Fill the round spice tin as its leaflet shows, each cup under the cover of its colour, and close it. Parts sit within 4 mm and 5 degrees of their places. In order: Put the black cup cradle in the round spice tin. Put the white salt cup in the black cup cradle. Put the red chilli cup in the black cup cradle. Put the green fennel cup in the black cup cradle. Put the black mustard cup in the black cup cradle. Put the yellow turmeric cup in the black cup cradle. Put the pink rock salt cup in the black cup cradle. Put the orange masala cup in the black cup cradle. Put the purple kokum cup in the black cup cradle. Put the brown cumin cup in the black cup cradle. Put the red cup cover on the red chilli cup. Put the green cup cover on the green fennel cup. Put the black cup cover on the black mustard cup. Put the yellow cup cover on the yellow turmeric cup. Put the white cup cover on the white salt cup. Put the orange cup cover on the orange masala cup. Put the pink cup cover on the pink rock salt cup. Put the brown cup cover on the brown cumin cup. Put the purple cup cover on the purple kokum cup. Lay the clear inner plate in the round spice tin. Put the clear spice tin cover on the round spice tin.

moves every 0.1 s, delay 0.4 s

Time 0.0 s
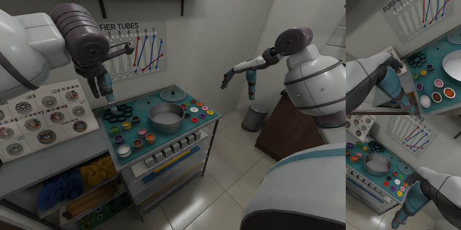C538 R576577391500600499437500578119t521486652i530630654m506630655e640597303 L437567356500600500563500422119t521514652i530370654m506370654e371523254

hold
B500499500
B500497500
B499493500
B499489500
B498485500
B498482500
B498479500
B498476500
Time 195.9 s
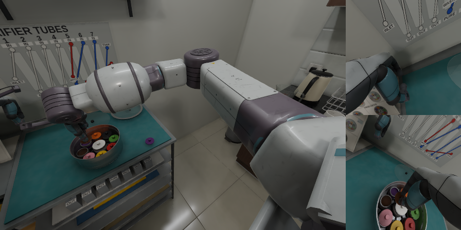C538 R399611350500600500452500588000t521544653i524572655m509556579e521541366 L318606373500600500568500427015t524467633i526417635m508446593e365525245

R500502500
hold
hold
R500500501500501500500
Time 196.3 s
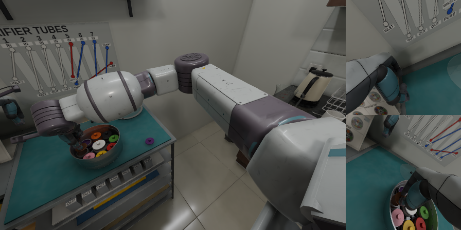C538 R395617346500600500452500588000t521544653i524572655m509556579e516545365 L318605373500600500568500427015t524467633i526417635m508446593e365525245

hold
hold
hold
R499505498501500501500
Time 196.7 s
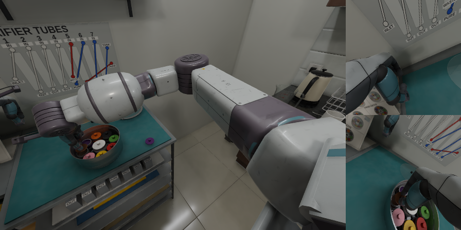C538 R395617346500600500452500588000t521544653i524572655m509556579e516545365 L318605373500600500568500427015t524467633i526417635m508446593e365525245

R497509497501500502500
R498511497
R499509499
R500509500
R500508500
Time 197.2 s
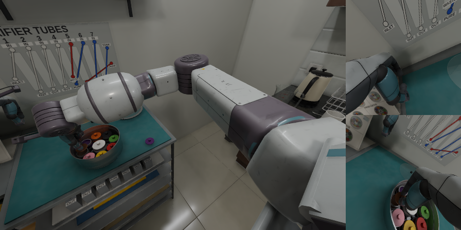C538 R395618346499600501453499588000t521544653i524572655m509556579e516546365 L318605373500600500568500427015t524467633i526417635m508446593e365525245

R500505500
hold
hold
hold
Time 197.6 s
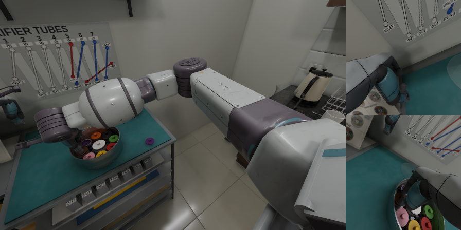C538 R395622345498600501453498588000t521544653i524572655m509556579e515548364 L318605373500600500568500427015t524467633i526417635m508446593e365525245

Rt501506498i501494498
Rt500501500i500499500
Rt500499500i500501500
hold
Rt500499500i500501500
Ri500501500
Rt500495500i499505500m500500501
